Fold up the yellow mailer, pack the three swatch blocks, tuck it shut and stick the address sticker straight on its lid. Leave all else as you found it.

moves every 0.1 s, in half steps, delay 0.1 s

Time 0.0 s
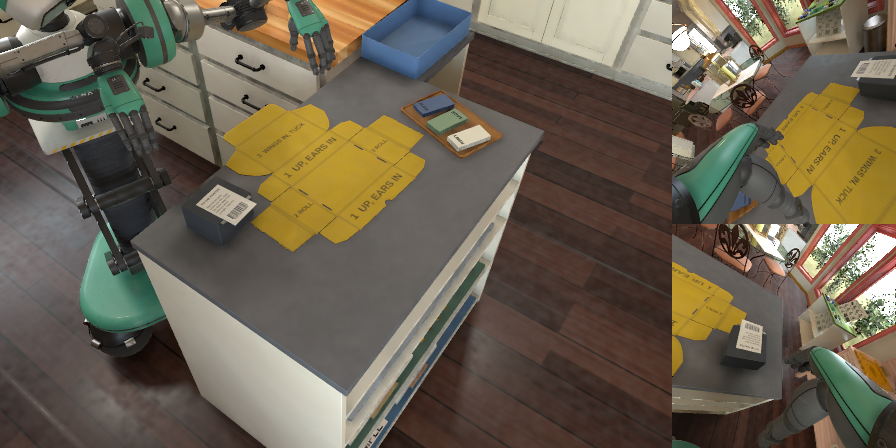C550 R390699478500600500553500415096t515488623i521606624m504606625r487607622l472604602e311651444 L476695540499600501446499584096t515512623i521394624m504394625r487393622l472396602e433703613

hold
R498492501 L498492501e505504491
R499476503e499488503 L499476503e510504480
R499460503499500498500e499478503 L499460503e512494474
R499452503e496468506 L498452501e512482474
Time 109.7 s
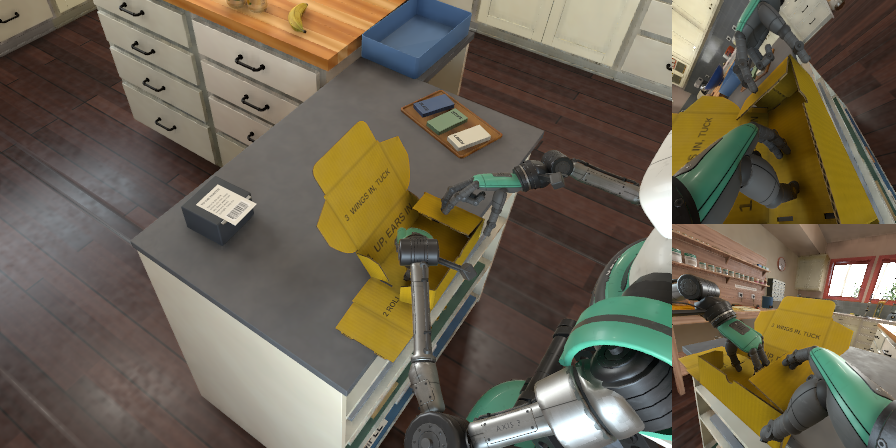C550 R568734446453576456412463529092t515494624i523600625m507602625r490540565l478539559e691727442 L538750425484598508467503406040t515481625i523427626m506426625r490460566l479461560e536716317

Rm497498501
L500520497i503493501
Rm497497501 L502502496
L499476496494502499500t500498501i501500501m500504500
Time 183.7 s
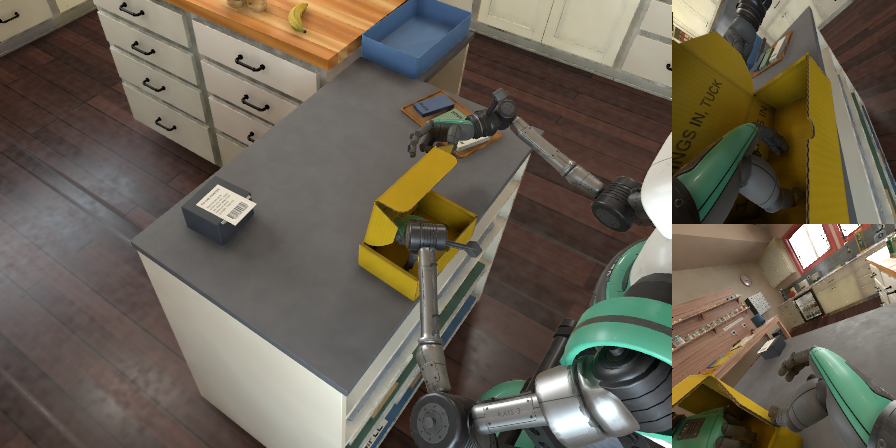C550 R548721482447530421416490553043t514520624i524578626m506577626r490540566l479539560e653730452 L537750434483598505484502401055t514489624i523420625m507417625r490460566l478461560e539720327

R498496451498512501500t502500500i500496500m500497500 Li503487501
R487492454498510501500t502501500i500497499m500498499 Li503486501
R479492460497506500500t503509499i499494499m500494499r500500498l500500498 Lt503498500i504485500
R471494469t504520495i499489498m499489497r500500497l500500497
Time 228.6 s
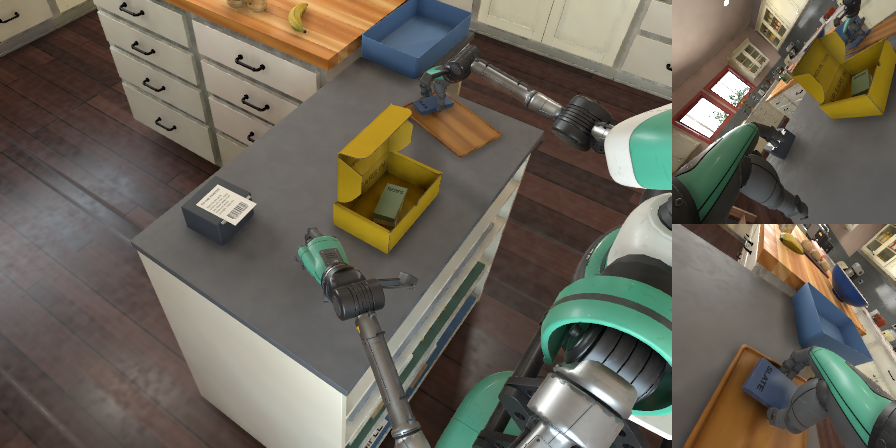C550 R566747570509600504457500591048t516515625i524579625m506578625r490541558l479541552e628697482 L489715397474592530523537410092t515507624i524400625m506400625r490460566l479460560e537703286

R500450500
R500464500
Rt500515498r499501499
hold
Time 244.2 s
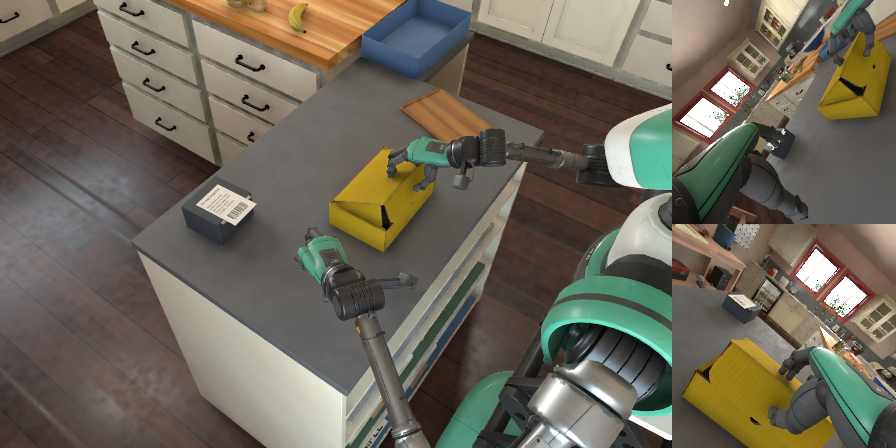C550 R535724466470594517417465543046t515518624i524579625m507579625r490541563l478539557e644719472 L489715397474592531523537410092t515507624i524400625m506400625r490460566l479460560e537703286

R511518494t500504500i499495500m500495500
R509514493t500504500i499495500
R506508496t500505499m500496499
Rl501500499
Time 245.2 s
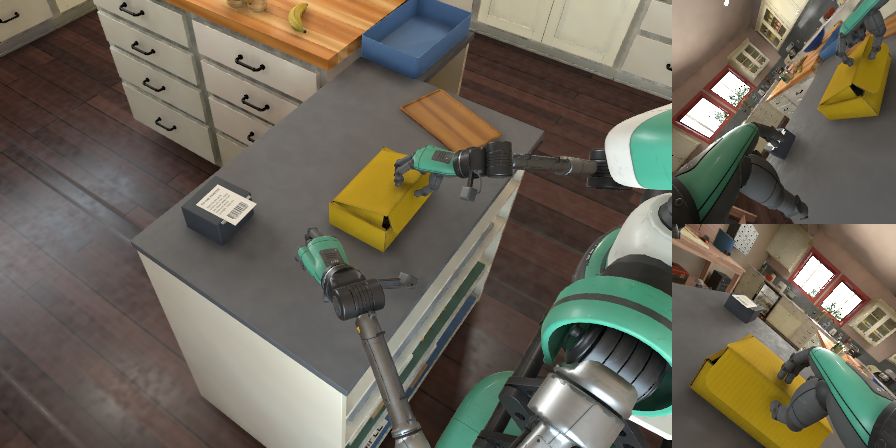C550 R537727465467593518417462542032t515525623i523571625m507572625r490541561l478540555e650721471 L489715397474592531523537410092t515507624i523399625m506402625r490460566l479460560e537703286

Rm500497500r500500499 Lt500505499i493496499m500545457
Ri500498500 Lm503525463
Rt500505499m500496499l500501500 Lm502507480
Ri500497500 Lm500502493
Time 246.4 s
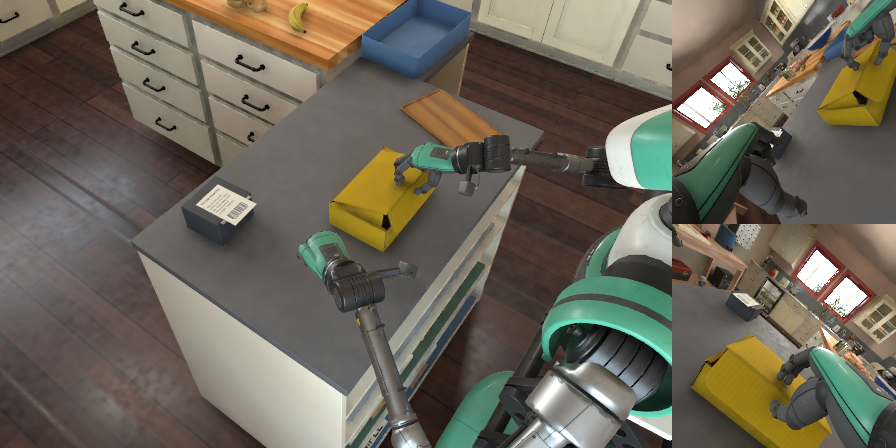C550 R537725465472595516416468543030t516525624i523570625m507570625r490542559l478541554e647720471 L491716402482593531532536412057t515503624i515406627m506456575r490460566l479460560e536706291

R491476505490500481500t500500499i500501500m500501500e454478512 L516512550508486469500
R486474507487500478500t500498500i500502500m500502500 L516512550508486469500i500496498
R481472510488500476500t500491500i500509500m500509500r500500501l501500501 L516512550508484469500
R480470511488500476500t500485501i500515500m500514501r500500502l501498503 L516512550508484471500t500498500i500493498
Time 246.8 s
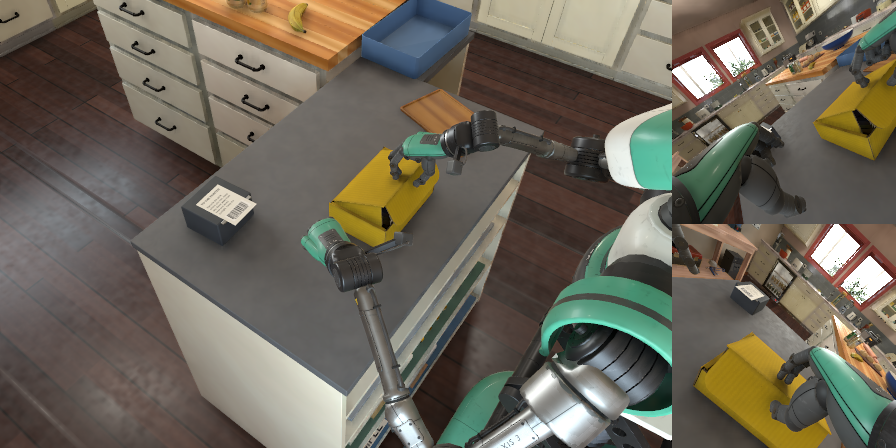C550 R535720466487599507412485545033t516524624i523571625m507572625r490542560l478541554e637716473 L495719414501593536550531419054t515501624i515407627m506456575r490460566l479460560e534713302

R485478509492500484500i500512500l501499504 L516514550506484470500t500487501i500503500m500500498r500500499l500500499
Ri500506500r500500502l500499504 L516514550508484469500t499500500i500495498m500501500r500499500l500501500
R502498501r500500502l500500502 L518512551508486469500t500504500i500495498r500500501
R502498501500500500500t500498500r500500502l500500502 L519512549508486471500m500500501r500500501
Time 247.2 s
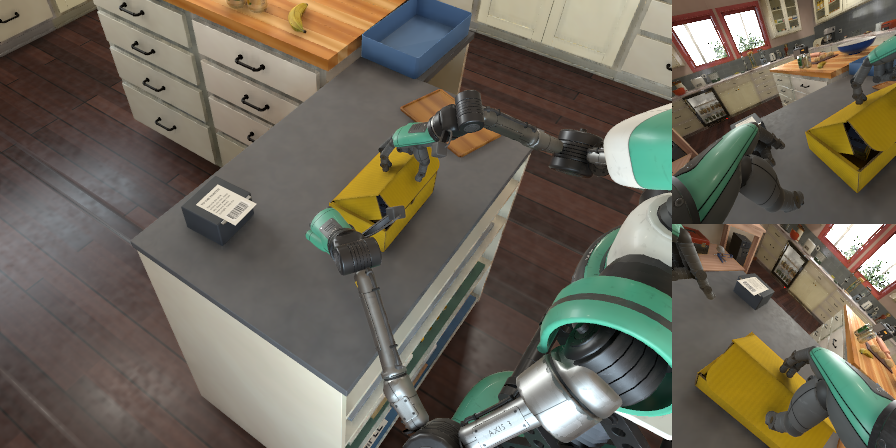C550 R532717467497600502411496546060t516510625i523585625m507585626r490541562l479539558e628711474 L499722425518589542566521428048t515496625i516409628m506457574r490459566l478461560e534718313

Rr500500502 L519514549508484471500
L517514548508484469500
Rr500499501 L517514548508484469500
Rr500499501 L517516548508484471500t500491501i499500500m500500499r500500499l501500499
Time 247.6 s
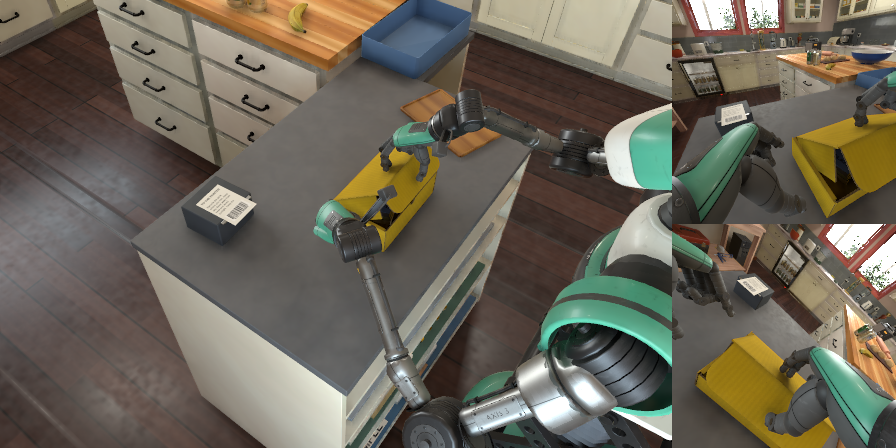C550 R533717467497600502411496546061t515509625i523585625m507585626r490541565l478539560e628711474 L504724436533580550577508437054t515501624i515407627m506456575r490460567l478461560e536723324

L512510535505490478500t500476500i500515501m500500497r500500497l501499498
Rr500500501 L506502513t502463497i502530500l501500497
Rr500500501 Lt500510499i500488497m500501500r500500499l500500499
L499500497i499482497m500500502r500500502l500500502
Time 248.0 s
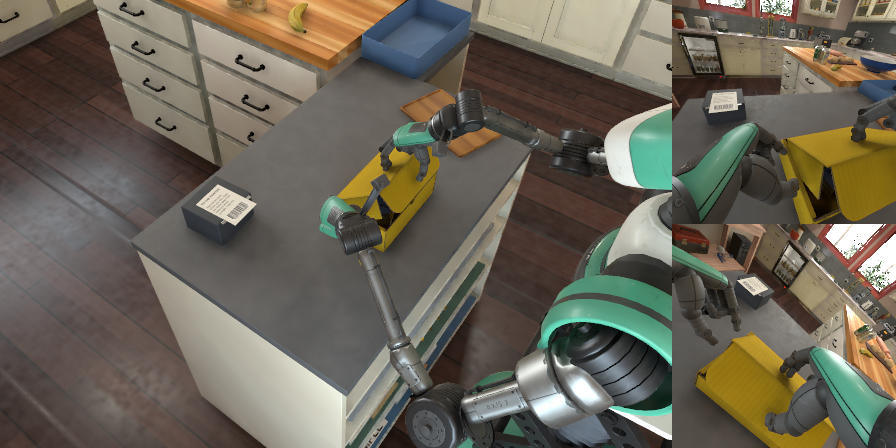C550 R533717467497600502411496546061t515509625i523585625m507585626r490541566l478539560e628711474 L506726442540574554581499442016t516473624i516427628m506456572r490460564l479461557e539725330

Lt499499500i499508497l500500502
Lt500489499i500518498
L508512512t500493499i500508499
R501498498 L517532526t500509499i500490499
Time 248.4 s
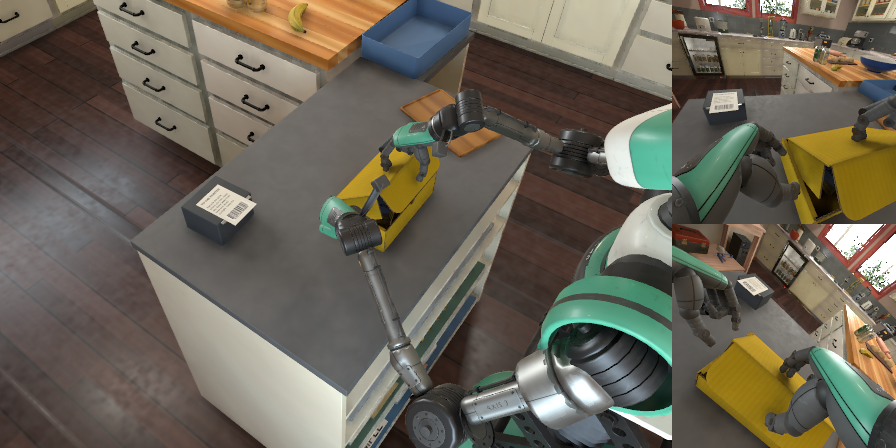C550 R533717467497600502411496546061t515509625i523585625m507585626r490540566l478539560e628711474 L506726442539574554581500442025t515481625i515426625m506456574r490460566l479461559e539725330

L516536524t500515500i500484500
L509530510t500515500i500485500
L502522501
R501500498t500499500i500501500m500501500 L501518498
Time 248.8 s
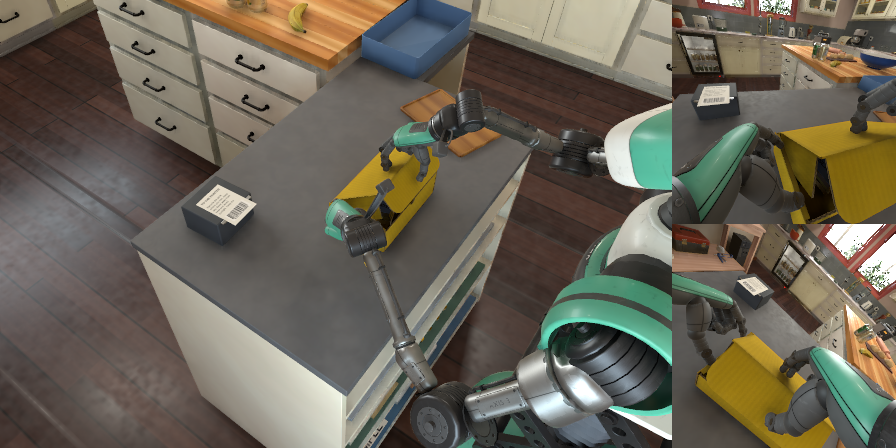C550 R533716467497600502411496546061t515509625i523585625m507585626r490540566l478539560e628711474 L509733446539574554581500441050t516497625i515408626m506456574r490460566l479461559e541727332

R497504503502500505500 L500516500t498503500
R490510509506500511500t500501500i500499500m500499500 Lt496503500i500499500
R490514509508500516500t500504500i500498500m500497500 Lt494503500
R493514506510500519500t500509500i500496500m499496499r500500498l501500498 L504512502t493503499
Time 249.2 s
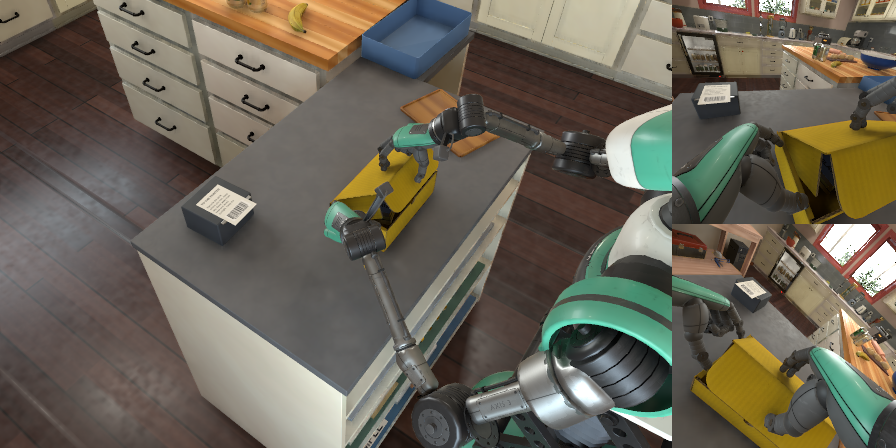C550 R531718468491599506412490546062t515508625i523585625m507585626r490540566l478539560e629712473 L508733446539574555581500442053t520499625i515406626m506456574r490460566l479461559e541727332

R498514506511500522500r500500497 Lt492504499
R500516504511500522500t500508500i500497500m500497500l500500498 Lt491504498i499498499
R504520500510502519500t500507499i500496500m500496500r500500498l500500498 Lt490504498
R506518496508500516500t500506499i500496500m500496500l500500499
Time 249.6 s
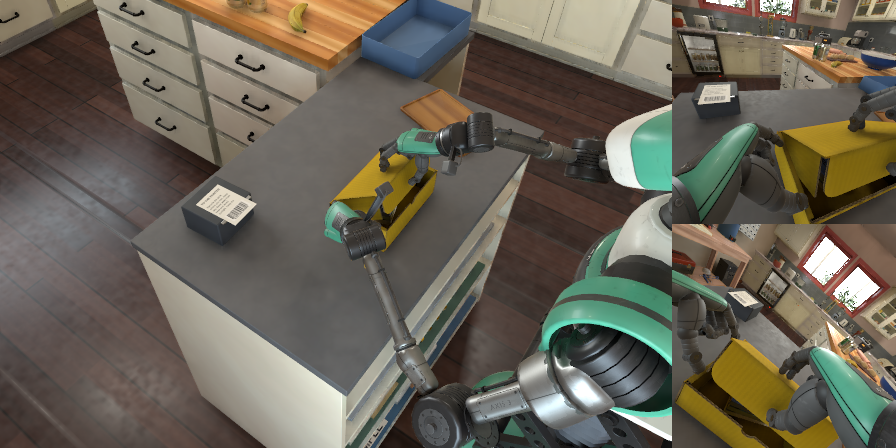C550 R531721469476596513414473544051t516514625i523581625m506581625r490540563l479539558e637716473 L509733446539574555581500442053t519499624i515406625m506456574r490460566l479461559e541727332

R506512496506500511500t500506500i500496500m500496500l500500499 Lt489505499
R503506499502500505500t500506500i500495500m500496500r500501498l500501498 Lt489505499
Lt488505499i500499500
Rt500504500i500497500m500498500r500501498l500501498
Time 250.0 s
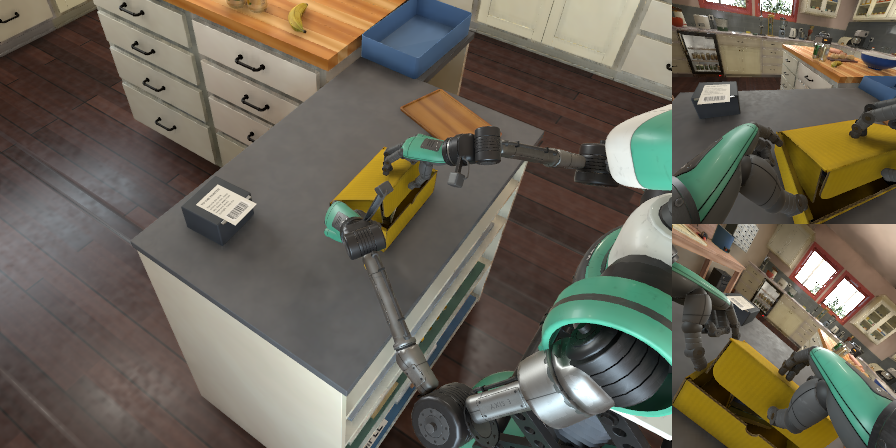C550 R532723468469594517417465543047t515516625i523579626m506578625r490541561l478540555e643719472 L509733446539574555581500442054t518500624i515405625m506456574r490460566l479461559e541727332

Rt500502500 L504512500499500502500t487505498
Ri500498500m500499500l501500500
Rt500501500i500499500r500500501l501499501 L502514501t486504498i500500501
R497502501r500499502l500499502 L502514501
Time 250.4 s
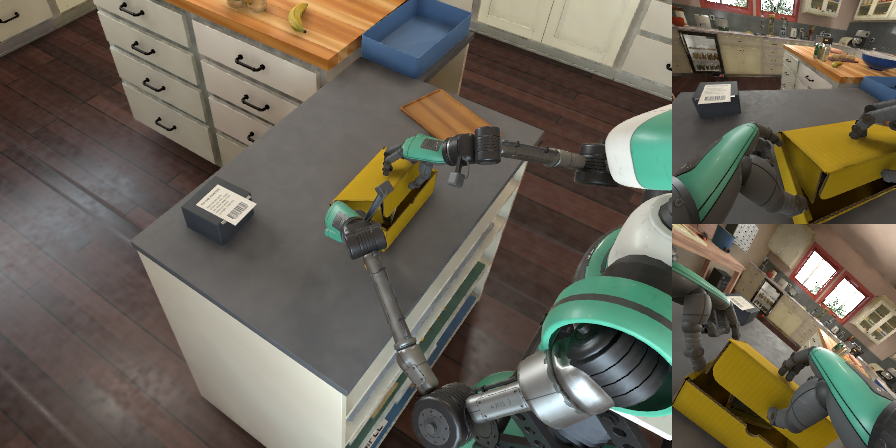C550 R532723468470594517417465543047t515516625i524578626m506577625r490542560l479541554e643719472 L509733446539574555582499442055t517501624i515405625m506456574r490460566l479461559e542727332

Rm500500499r500499502l500499502
Rr500500502 Li501498500
Rt500501499m500501500l500500502 Lt496495500i501504500r500500499
Rm500500501r500500502 Lt498487501i501511501m500500497r500500497l500500498
R500504500t500501500r500500501 Lt499480501i501518501l501500497
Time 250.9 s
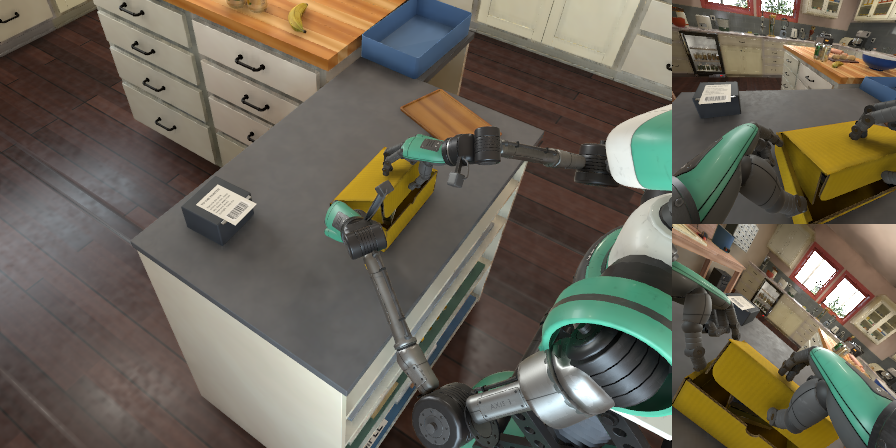C550 R532723468470594517417465543048t515515625i524578626m506578625r490541563l479539557e643719472 L509733446539574555582500443055t517501624i515405626m506456574r490460566l479461559e542727332

R505510498503500503500i500499500m500499500r500500499l500500499 Lt497484501i500515501m500500497r500500497
R511518494504498506500t500503500i500498500r500499502l501499502 Lt496493500i500507500m500500497r500500497l501499497
R512522492t501509499i500495499m500496499r500500501l501500501 Lt494508499i499490499m500501500r500500499l500500499
R509518493497500497500t500506499i500497499m500497499r499500500l501500500 Lt492513498i499484498m500500504r500499503l500500503
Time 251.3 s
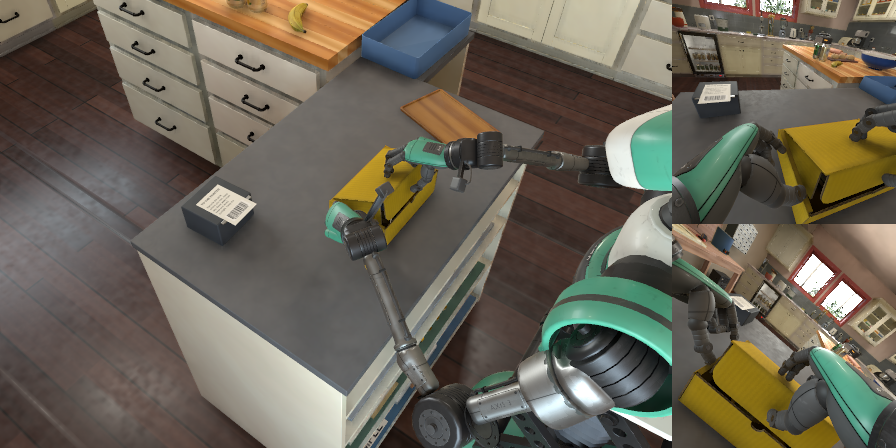C550 R533725467467593518417463542050t515514625i524579626m506578625r491541564l478539558e646720472 L509734446539574555581500442036t521490625i515420627m506456570r490460562l479461556e542727332

R508510490493500486500t500499500i499500500m500499500r500501499l500500499 Lt491515498i500486498l500500504
R503504493493500486500t500496501i500503501m500502501r500500499l499500499 Lt490513498i500491499l500500503
R499500497t500495501i500503501m500503501 Lt489509498r500500502
Rt500497500 Lt488506499r500501501
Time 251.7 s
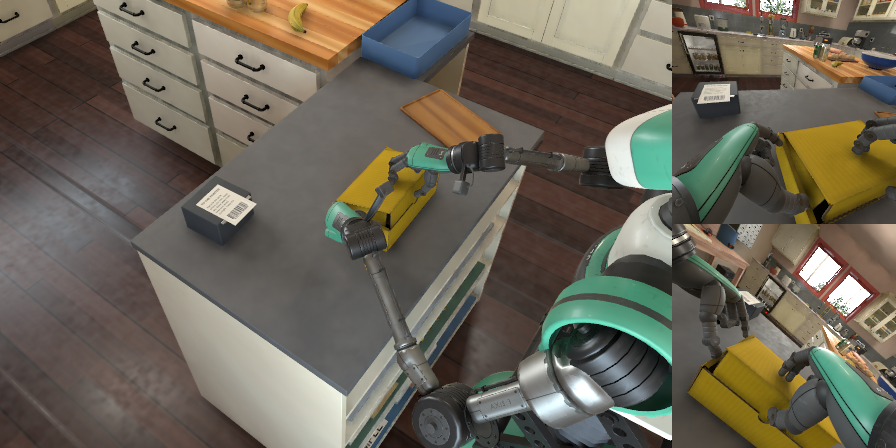C550 R535727465473595515415469543048t515515625i523578626m506577625r490541564l479539558e645720471 L509734446539574555582500442056t521501624i515404625m506456574r490459565l479461559e542727332

Rt500499500i500501500m500501500 L500500500500500500500
R500500500 Lt499498500i500502500
Rt500501500 Lt504494501i500503500
Lt505495501i500503500
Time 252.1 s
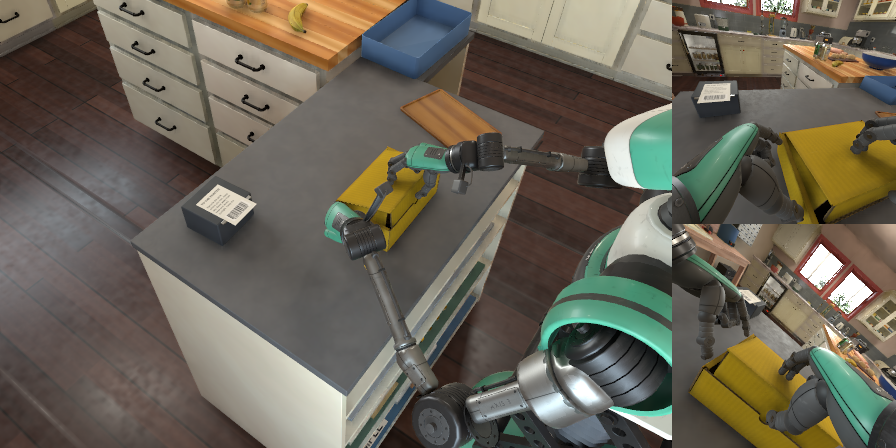C550 R535727465474595515415470543053t515512625i523580626m506580626r490541564l478539558e645720471 L509734446539574555582499442062t510506623i515402625m506456574r490460566l479461559e542727332

Lt503497501
Li500501500
R503500497498500495500 L501504498
R505498493494500489500 L503508499499500502500
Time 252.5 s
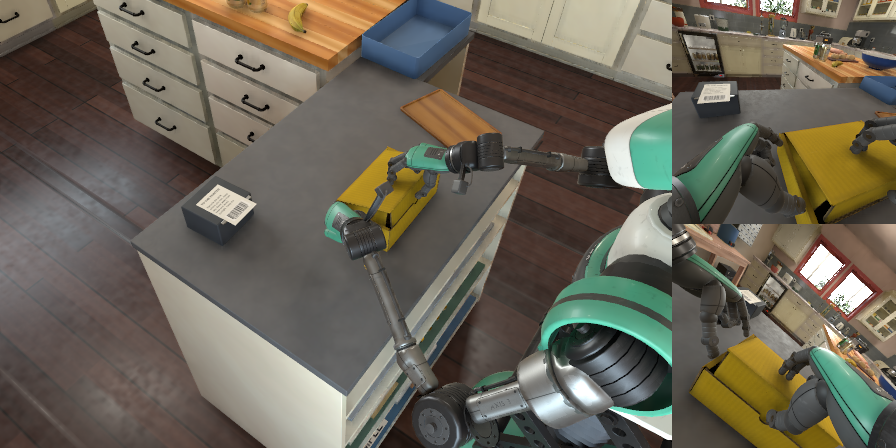C550 R535727465474595515415470543052t515513625i523581626m506580626r490541564l478539558e645720471 L509734446539574555582500442055t514501624i515405625m506456574r490460566l479461559e542727332

R503500493489500478500
R501504498484500470500
R498508499483500467500m500498500
R498512499483500467500
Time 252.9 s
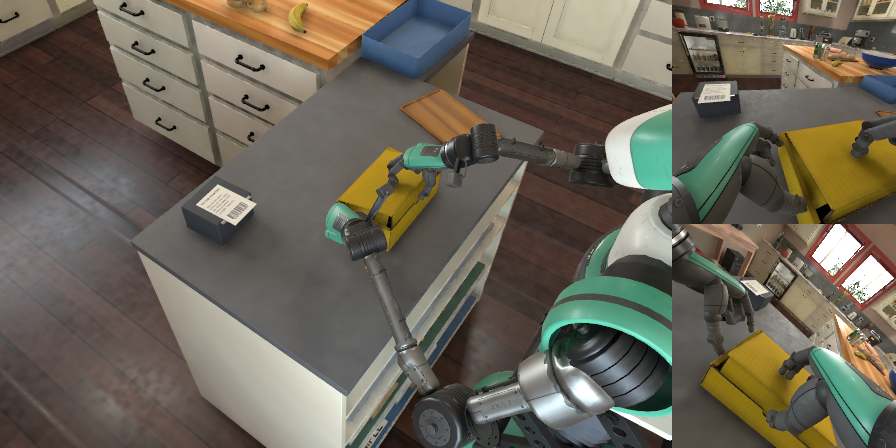C550 R536727464488599507412486545053t515513625i523581626m506581626r490541564l478539558e638718472 L509734446539574555582500442056t516501625i515405625m506456574r490460566l479461559e542728332

R498514499484500470500
R498514499486500475500
R500516500490500481500
R500514500494500489500
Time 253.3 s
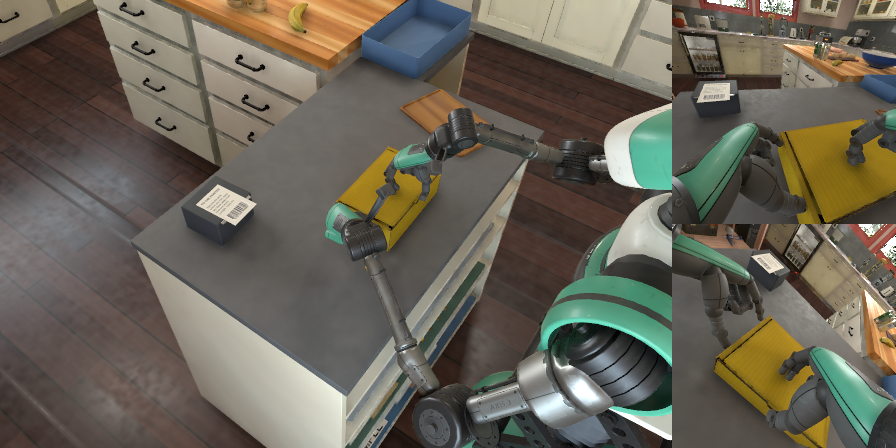C550 R536730464510599495412511546052t515513625i523581626m506579626r490541564l478539558e629715471 L509735446539574555582500442055t515501625i515405625m506456574r490460566l479461559e542728332

R499510502498500495500m500501500
hold
R502500501
R502488501
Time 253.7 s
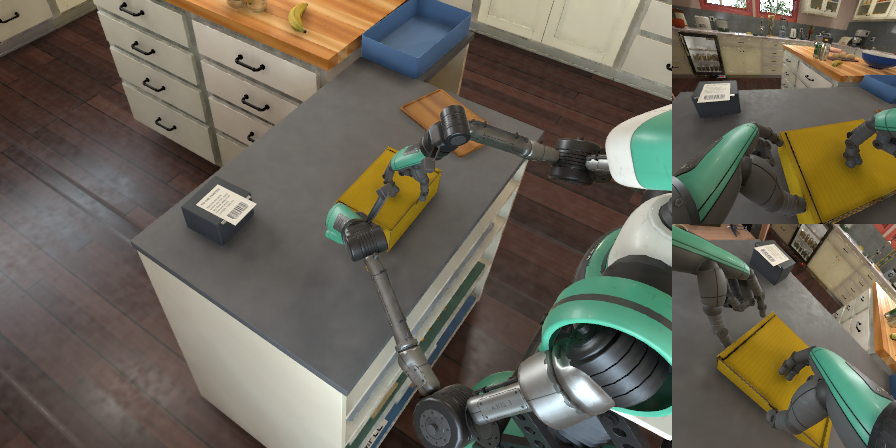C550 R536731464514599493412516545052t515513625i523580626m506579626r490541564l478539558e627715470 L509735446539574555582500442055t515501625i515405625m506456574r490460566l479461559e542728332

R500478500i500499500
R500472500
R501480498
hold
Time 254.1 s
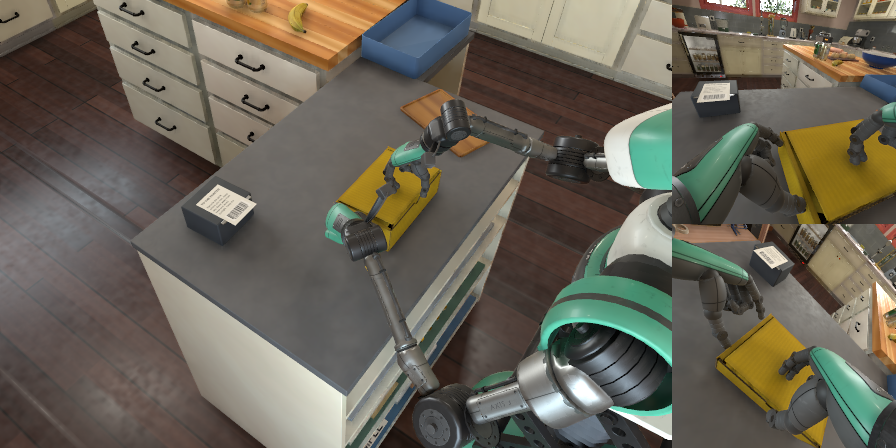C550 R536727464515599492412517545052t515513625i523580626m506580626r490541564l478539558e625713471 L509735446539574555582500442055t515501625i515405625m506456574r490460566l479461559e542728332

Rm500501500
hold
R502502501i500501500
R505514498
R510530497
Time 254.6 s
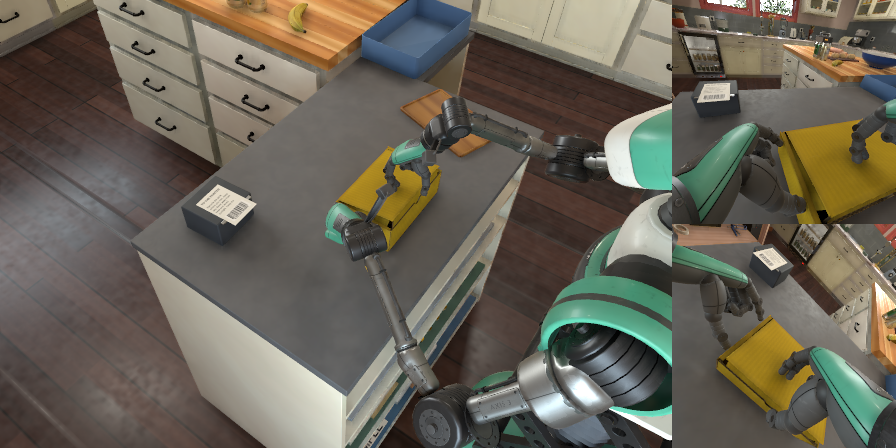C550 R536727463515599493412517545053t515513625i524580626m506580626r490541564l478539558e625713471 L509735446539574555582500442055t515501625i515405625m506456574r490460566l479461559e542728332

R508530497
R504522500
R503516499
R503520499i500499500
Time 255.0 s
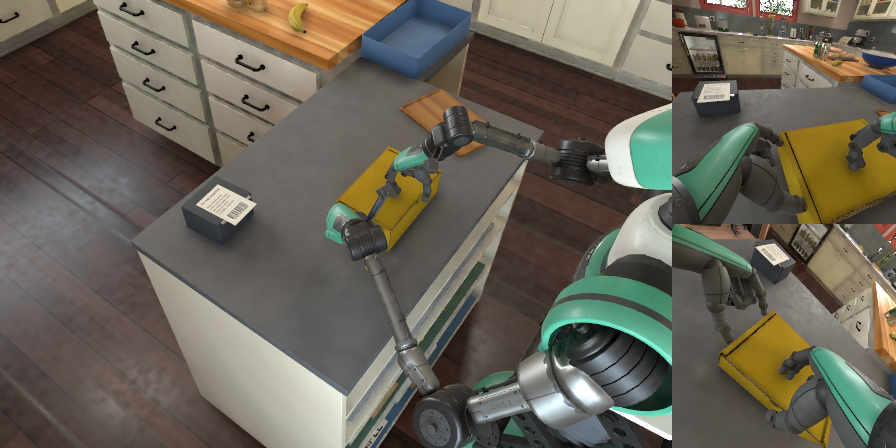C550 R537731463514599493412516545053t515513625i523581626m506580626r490541564l478539558e628715470 L509735446539574555582500442055t515501625i515405625m506456574r490460566l479461559e542728332

hold
hold
R503524499
R503526499m500502500
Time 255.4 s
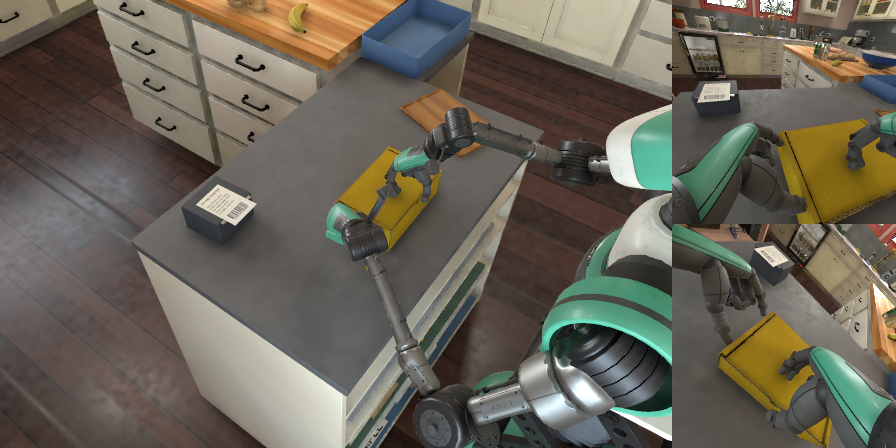C550 R537731463513599493412514546052t515513625i523580625m506579625r490541564l478539558e629715470 L509735446539574555582500442055t515501625i515405625m506456574r490460566l479461559e542728332

hold
R504524500i501501501
R504512500m501503501
R504498500
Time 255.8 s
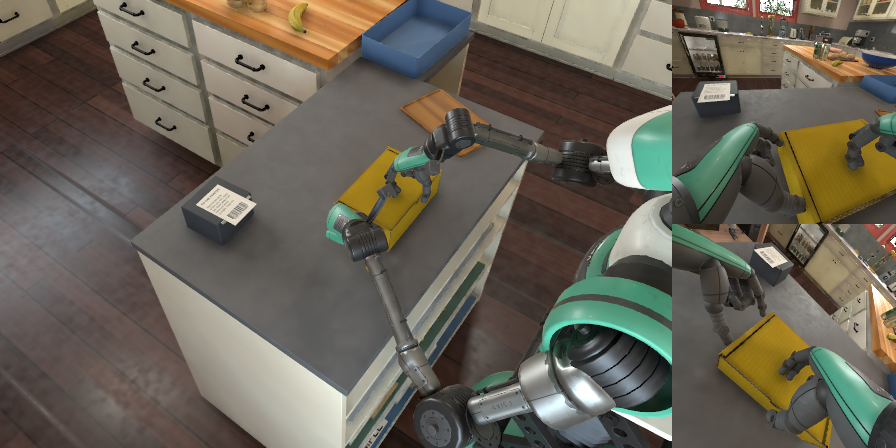C550 R537731463512599494412514546052t515513625i523580625m506580625r490541564l478539558e629716470 L509735446539574555582500442055t515501625i515405625m506456574r490460566l479461559e542728332

R503486499i500501501m500502501
R501476498
R500478500
Ri500499500m500499500
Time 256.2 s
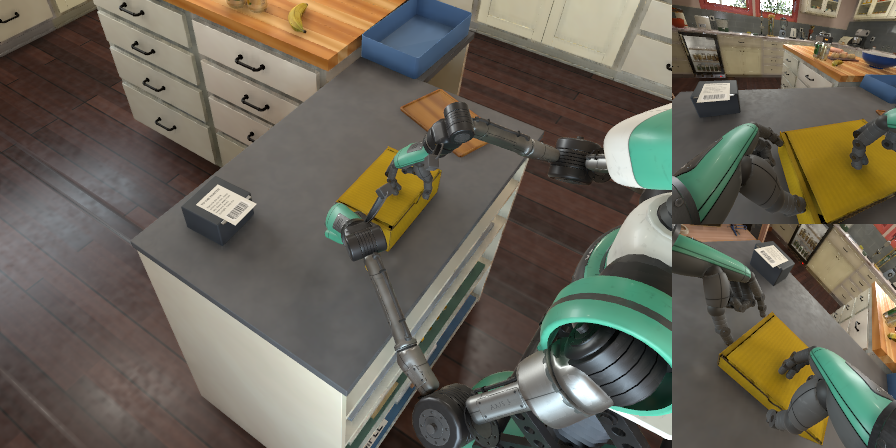C550 R538728463515599493412517545054t515513625i524582626m506582626r490541564l478539558e627714471 L509735446539574555582500442055t515501625i515405625m506456574r490460566l479461559e542728332

R500498500i500499499
hold
hold
Rm500499499
hold
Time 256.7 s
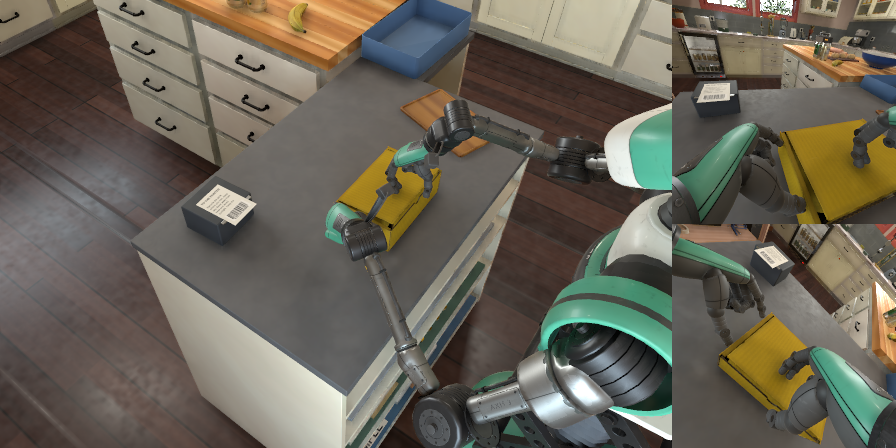C550 R538728463515599493412517545053t515513625i524581625m506581626r490541564l478539558e626714471 L509735446539574555582500442055t515501625i515405625m506456574r490460566l479461559e542728332

R501498498
hold
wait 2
R497502501t500505499i500494500m500495500r500500502l501500502
R496506500499500497500t500511499i500489500m500489500
